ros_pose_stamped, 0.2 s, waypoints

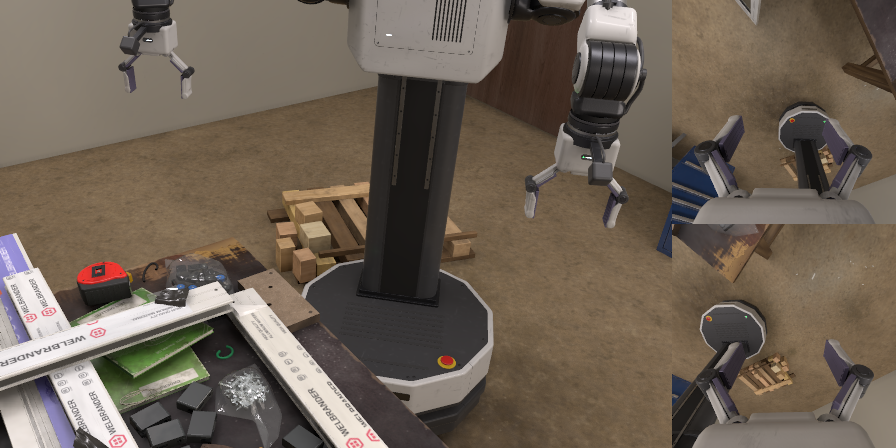R 404 -470 257, 0 0 -100, 0 -100 0, 96. L 680 247 256, 0 0 -100, 0 -100 0, 96. Camera 1584 47 762, -84 -12 -53, -17 98 5
right_pose: {position: {x: 0.4044, y: -0.4704, z: 0.2568}, orientation: {x: -1.000, y: -0.001, z: 0.000, w: 0.000}}
right_gripper: {position: 0.0960}
left_pose: {position: {x: 0.6798, y: 0.2472, z: 0.2555}, orientation: {x: -1.000, y: 0.000, z: 0.000, w: 0.000}}
left_gripper: {position: 0.0960}

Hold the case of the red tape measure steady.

right_pose: {position: {x: 0.4047, y: -0.4708, z: 0.2566}, orientation: {x: -1.000, y: -0.001, z: 0.000, w: 0.000}}
left_pose: {position: {x: 0.6793, y: 0.2473, z: 0.2558}, orientation: {x: -1.000, y: 0.000, z: 0.000, w: 0.000}}
